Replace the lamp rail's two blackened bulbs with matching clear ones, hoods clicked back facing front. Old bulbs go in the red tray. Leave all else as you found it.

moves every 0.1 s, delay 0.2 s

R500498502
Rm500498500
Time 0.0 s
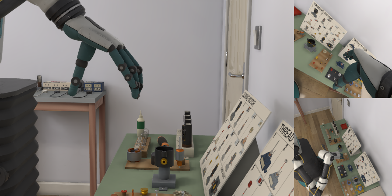C509 R481531445500600500600500496096t515488623i521606624m504606625r487607622l472604602e413517390

Ri498500500m500481499r500489501l500498501
Ri496500500m500456485r500458494l502476507
Ri495500500m502444462r502436467l506446496
Rm502457456r503448447l507438468
Ri498500500m502481468r502477454l504461454
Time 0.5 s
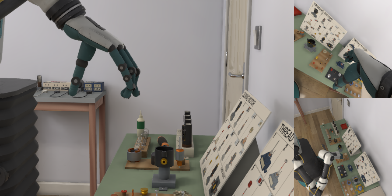C509 R481531445500600500600500496087t515488623i518605624m504574618r487579621l473591608e413517390

Rr501496475l502488462
Rm500499494r500500493l500501483
Rm500500495r500500498
Rr500500498
R498499503501500500500l501500499
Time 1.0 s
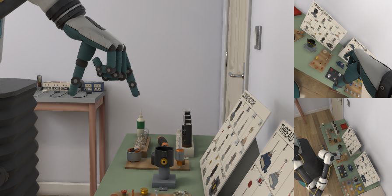C509 R481531445500600500600500496072t515488623i516605624m506543577r490540568l478539561e413517390

R498499505503500501500
R497499507504500501500
R496499508506501502500
R495499510509501503500
R494499513511502504500
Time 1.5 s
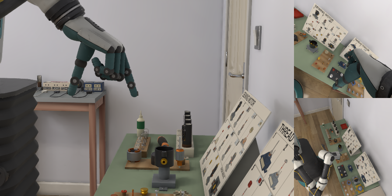C509 R480531447499600505600502496072t515488623i516605624m506544574r490540566l479539560e412517389

R493498515512502505500
R492497517514503506500
R492495518517504507500
R491493519519505508500
R491491520520506509500
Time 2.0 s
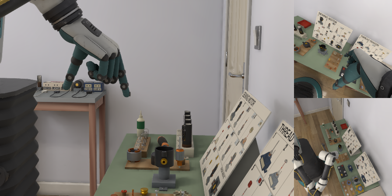C509 R476531455490595528599512493072t515488623i516605624m506544574r490540566l479539560e410515388

R492488521522508510500
R493484521524510512500
R495480520525511515500
R498477518526513516500
R502474516528515518500
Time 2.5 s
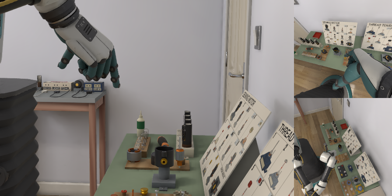C509 R471524466481573566593535488072t515488623i516605624m506544574r490540566l479539560e405508385

R506471513528517520500
R511469509529519521500
R517468504530521522500e492473492
R524468499530523525500e493478496
R530469493531524526500e496484498
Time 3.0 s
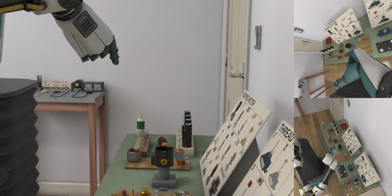C509 R474508473490523597570571491072t515488623i516605624m506544574r490540566l479539560e402501382

R534471488531525527500e498485498
R538473482532527529500e499485498
R539476478533528530500e500486499
R540479474535529531500
R538484472536529532500
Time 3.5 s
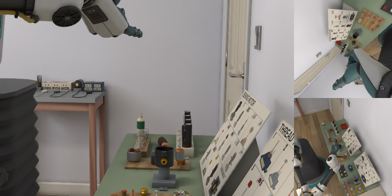C509 R494490466540472587526595518072t515488623i516605624m506544574r490540566l479539560e400489380

R534489472536528533500
R529493473536526532500
R524498475537526531500
R518502479536524529500
R512505483535523528500
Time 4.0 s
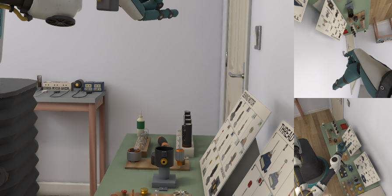C509 R514485447592473530497569572072t515488623i516605624m506544574r490540566l479539560e401479380

R508508486534522527500
R504510490534521527500
R500511493532520525500
R498513495531520524500
R495515497529520523500
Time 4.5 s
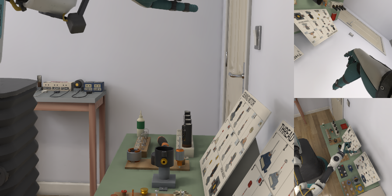C509 R519491436597521486512511599072t515488623i516605624m506544574r490540566l479539560e402473381

R493516499528520523500
R491516500526520522500
R490516500523520520500
R489516500522520519500
R488517500520519519500
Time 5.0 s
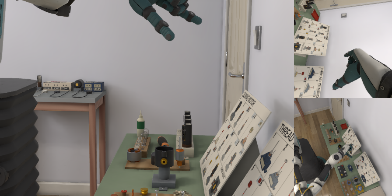C509 R515503434569568478551475582072t515488623i516605624m506544574r490540566l479539560e403468382

R487517499518519518500
R486517498516519518500
R486516497513519517500
R487515497511518515500
R487515497510517514500
